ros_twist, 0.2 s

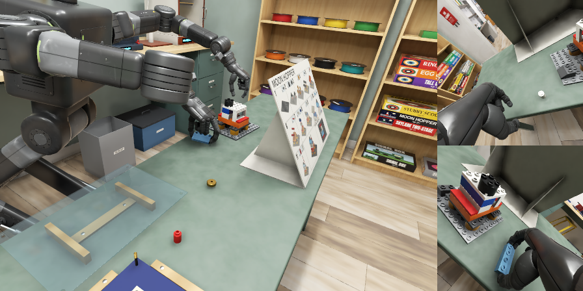R 446 10 777, 0 0 -100, 94 -35 0, 61, tips 15 7 124, 24 83 125, 6 84 125, -10 40 66, -21 39 60. L 577 369 821, 0 0 -100, -98 21 0, 17, tips 15 -25 124, 15 -69 125, 6 -44 74, -10 -40 66, -21 -39 60. Base. Camera 492 -760 1173, 1 87 -49, 100 3 8

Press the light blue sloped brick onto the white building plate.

right_twist: {linear: {x: 0.001, y: 0.000, z: 0.004}, angular: {x: 0.00, y: 0.00, z: 0.00}}
right_gripper: {position: 0.043}
right_thumb: {thumb_x: 0.010, thumb_y: 0.135, thumb_z: -0.030}
right_index: {index_x: -0.007, index_y: -0.050, index_z: -0.007}
right_middle: {middle_x: 0.001, middle_y: -0.061, middle_z: -0.015}
right_ring: {ring_x: 0.000, ring_y: -0.001, ring_z: -0.015}
right_little: {little_x: 0.004, little_y: 0.000, little_z: -0.015}
left_twist: {linear: {x: 0.000, y: 0.000, z: 0.000}, angular: {x: 0.00, y: 0.00, z: 0.00}}
left_gripper: {position: 0.017}
left_thumb: {thumb_x: 0.000, thumb_y: 0.000, thumb_z: 0.000}
left_index: {index_x: 0.000, index_y: 0.000, index_z: 0.000}
left_middle: {middle_x: 0.000, middle_y: 0.000, middle_z: 0.000}
left_ring: {ring_x: 0.000, ring_y: 0.000, ring_z: 0.000}
left_little: {little_x: 0.000, little_y: 0.000, little_z: 0.000}
cmd_vel: {linear: {x: 0.000, y: 0.000}, angular: {z: 0.00}}
